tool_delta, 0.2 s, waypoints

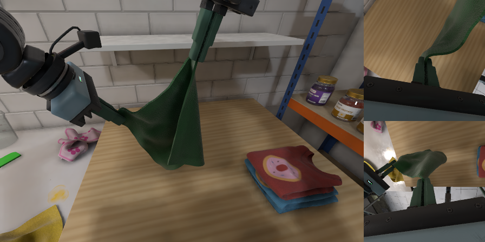R 28 58 294, -29 96 1, 93 28 22, 2. L -141 190 291, 42 81 41, 49 18 -85, 3. Base. Head -9 34. Camera 1260, 0 57 83, 100 0 0

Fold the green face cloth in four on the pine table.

R499501501501500494498 L499500495498497502502 B500500500 E499500
